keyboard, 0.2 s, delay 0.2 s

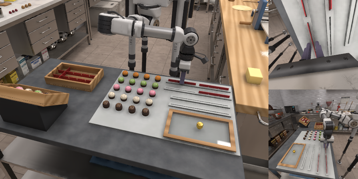R 234 570 860, -1 100 1, -27 0 -96, 16. Base. Camera 603, 0 59 81, 100 0 0

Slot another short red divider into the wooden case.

> f1 x16
